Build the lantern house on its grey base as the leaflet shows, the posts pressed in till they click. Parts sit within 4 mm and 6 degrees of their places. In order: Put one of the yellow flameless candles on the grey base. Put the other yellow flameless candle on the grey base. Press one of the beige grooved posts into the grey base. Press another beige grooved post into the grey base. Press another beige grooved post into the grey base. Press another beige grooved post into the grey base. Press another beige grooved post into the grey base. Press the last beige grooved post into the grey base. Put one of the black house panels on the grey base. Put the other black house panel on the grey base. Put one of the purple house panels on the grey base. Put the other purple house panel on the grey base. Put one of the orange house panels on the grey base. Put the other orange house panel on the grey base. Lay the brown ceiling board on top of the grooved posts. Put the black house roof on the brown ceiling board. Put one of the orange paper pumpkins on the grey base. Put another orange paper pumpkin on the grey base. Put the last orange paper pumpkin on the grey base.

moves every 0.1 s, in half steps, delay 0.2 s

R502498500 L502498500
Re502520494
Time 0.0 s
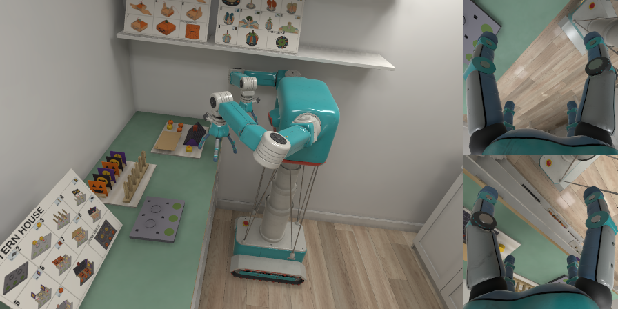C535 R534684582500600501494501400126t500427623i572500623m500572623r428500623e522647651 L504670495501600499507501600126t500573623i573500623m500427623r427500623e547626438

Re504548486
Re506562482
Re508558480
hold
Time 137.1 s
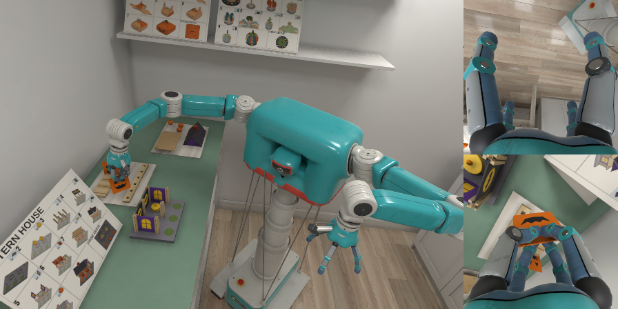C535 R414691464488599496401488513000t500493623i508500622m500507623r493500623e451640531 L592670377501600500423501564126t500573623i573500623m500427623r427500623e663626379

R561470469500462494500
R563470470500462496500
R563470470498462496500
R561470471498462496500
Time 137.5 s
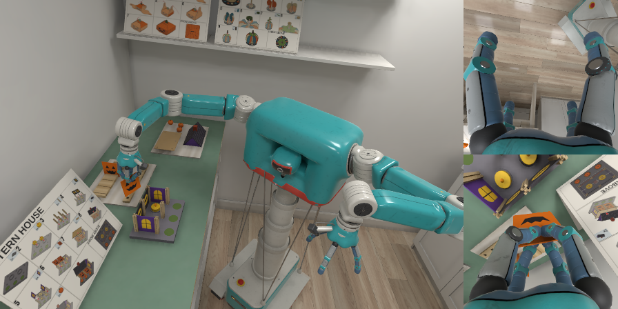C535 R427685457493600494401493485000t500493623i508500622m500507623r493500623e452638529 L592670377501600500423501564126t500573623i573500623m500427623r427500623e663626379

R561470471498462496500
R561472471498462496500
R561472469498462496500
R559478471498464496500
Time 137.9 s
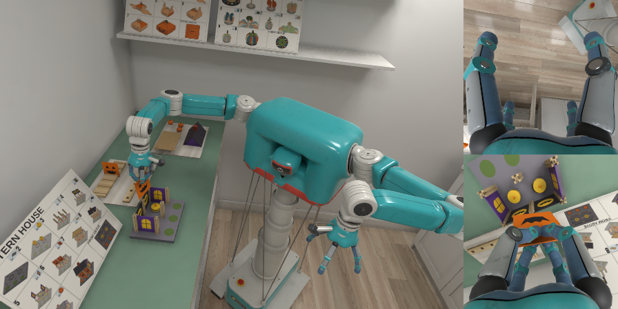C535 R440679450498600491410495457000t500493623i508500622m500507623r493500623e452636525 L592670377501600500423501564126t500573623i573500623m500427623r427500623e663626379

R551508475496470496500
R538540483496478498500
R522554491498488498500
R508544498500496500500
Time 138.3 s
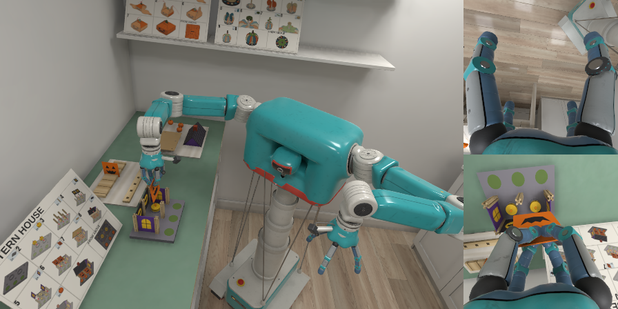C535 R452679444503599489423496437000t500493623i508500622m500507623r493500623e453638521 L592670377501600500423501564126t500573623i573500623m500427623r427500623e663626379

R502524500
R500506502
hold
hold
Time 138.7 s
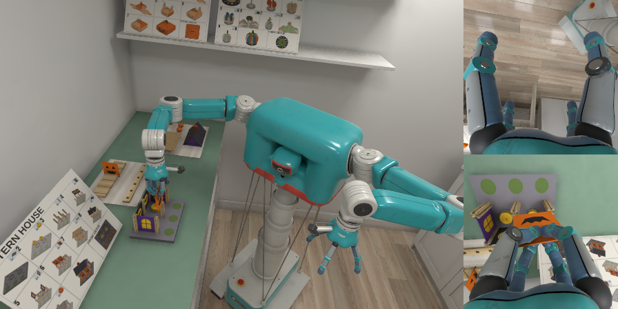C535 R454687443504599489425496434000t500493623i508500622m500507623r493500623e453641521 L592670377501600500423501564126t500573623i573500623m500427623r427500623e663626379

R500502500502500504500
R500506498504502508500
R500510496504502510500
R500512498502502508500
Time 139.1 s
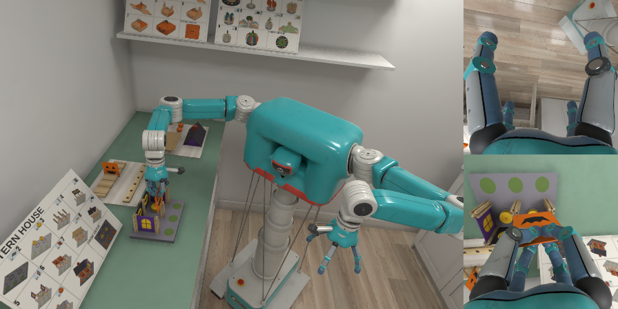C535 R453688443501600491425495434000t500493623i508500622m500507623r493500623e453641520 L592670377501600500423501564126t500573623i573500623m500427623r427500623e663626379

R500512500
R500514502
R500510502498500500500
R502506504494500500500
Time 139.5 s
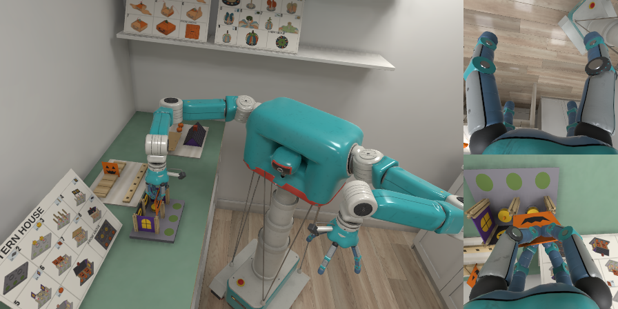C535 R453692442498600492424493435000t500493623i508500622m500507623r493500623e453642519 L592670377501600500423501564126t500573623i573500623m500427623r427500623e663626379

R502502506492500500500
R500502506494500500500
R500502504494500500500
R502504504494500500500i483499490m499480487
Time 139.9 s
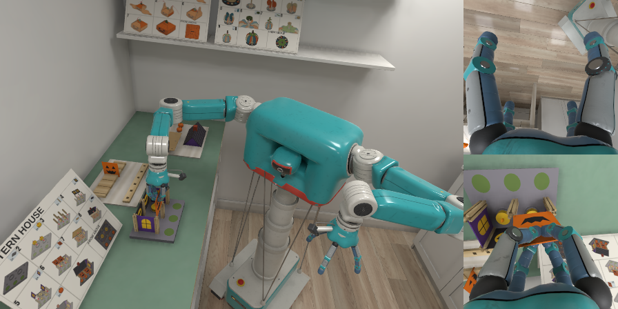C535 R453693443497599488425490435000t500493623i508500622m500507623r493500623e453643522 L592670377501600500423501564126t500573623i573500623m500427623r427500623e663626379

R502506506492500500500m499480487
R500506508492502500500m499480487
R500506508492500500500m499480487
R502506508492500500500m499480487
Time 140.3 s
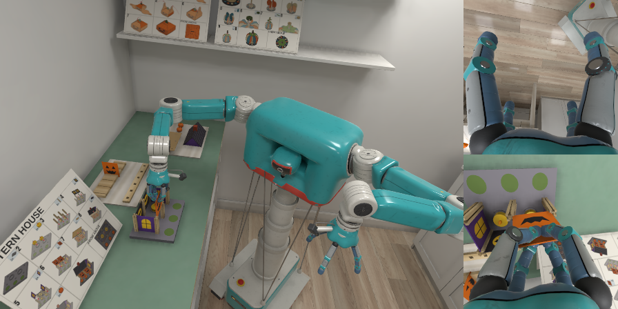C535 R453695444497598482424486436000t500493623i508500623m500507623r493500623e452645526 L592670377501600500423501564126t500573623i573500623m500427623r427500623e663626379

R502502506i483499489m499480487
Ri483499489m499480487
Ri483499489m499480487r520499486
Ri483499489m498480487r520499486
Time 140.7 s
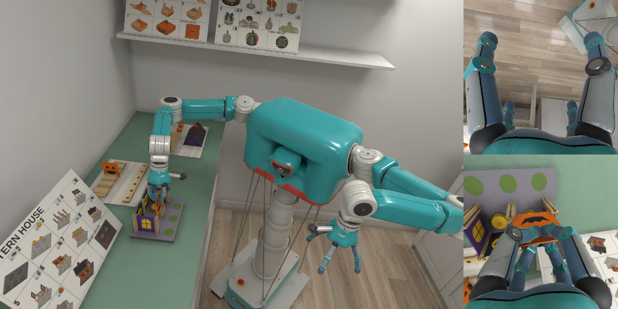C535 R453696444497598479424484437000t500493623i508500622m500507623r493500623e452645528 L592670377501600500423501564126t500573623i573500623m500427623r427500623e663626379

R500500502t499511493i486499491m498483489r518499488
R500516504t499509495i490499494m498487492r514499492
R500532504498500502500t500507496i493499496m498489494r511499493
R502542502t500505497i495499497m499492495r509499495
R502546502t500504498i496499498m499493497r508499496
R500548502i497499499m499494497r507499497
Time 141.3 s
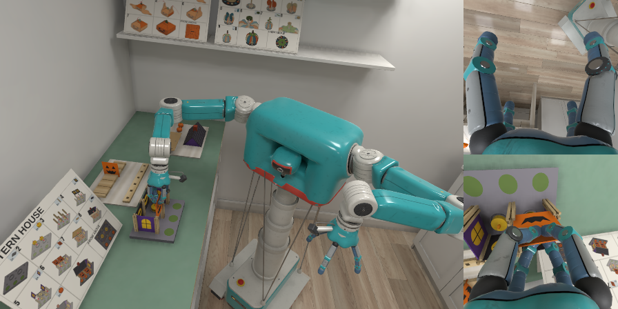C535 R453701445497598478424483437001t500492623i508500623m500507623r493500623e452648529 L592670377501600500423501564126t500573623i573500623m500427623r427500623e663626379

R500546502t500504498i498499499m499495497r506499497
R500536502t500503498i498499499m499495497r506499497
R500524502t500503499i498499499m499495498r506499497
R500512502m499496498r505499497
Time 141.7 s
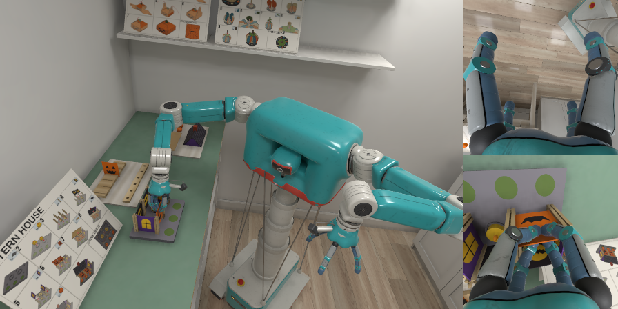C535 R453711445497598478424483437003t500492623i509500623m500508623r492500624e452653529 L592670377501600500423501564126t500573623i573500623m500427623r427500623e663626379

Ri499499500m499496499
Rm499496498
Rm499496499r505499498
Rt500502499m499497499r504500499
Rt500501500i499500500m500499500r501500500
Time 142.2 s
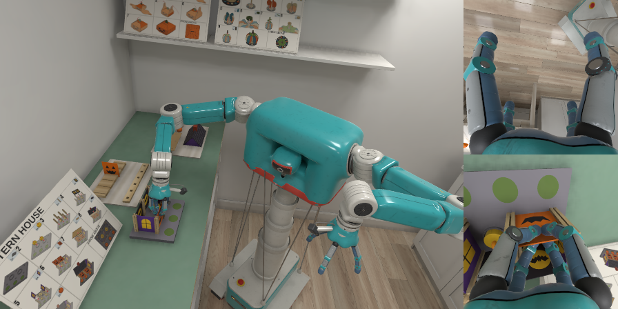C535 R453714445496597478424483437004t500491624i510500624m500509624r491500624e452654529 L592670377501600500423501564126t500573623i573500623m500427623r427500623e663626379

Rt500499500i501500500m500501500r499500500
Rt500498500i502500500m500502500r498500500
Rt500496500i504500500m500504500r497500500
Rt500495500i505500500m500505500r495500500
Rt500487499i513500499m500512499r488500499
Rt500490499i511500499
Ri507500500
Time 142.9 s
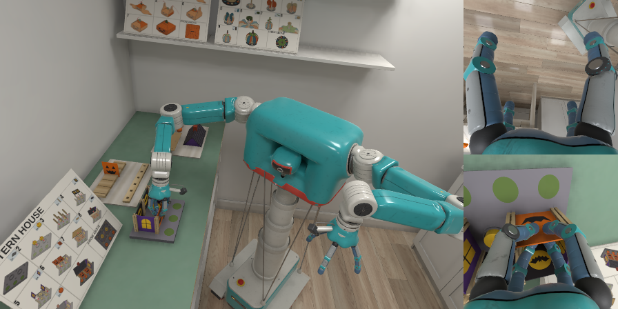C535 R453714445496598478424483437016t500485623i515500623m500514624r486500624e452654529 L592670377501600500423501564126t500573623i573500623m500427623r427500623e663626379

hold
R502492502
R502476506i499500500
R500456514
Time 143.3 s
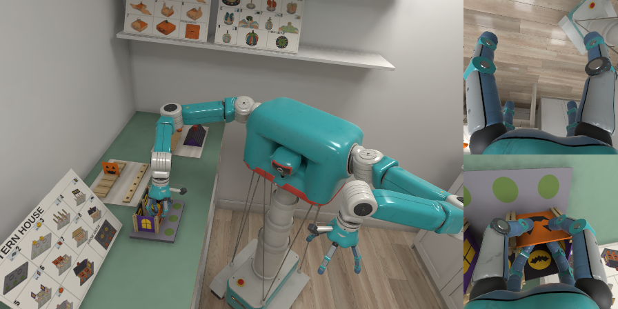C535 R453714445497598478424483437030t500478623i522500623m500522623r478500623e452654529 L592670377501600500423501564126t500573623i573500623m500427623r427500623e663626379

R495442522500504498500
R485440528502512496500
R467460539504522494500e497472532
R451484549504532492500e497478538 Le500502500
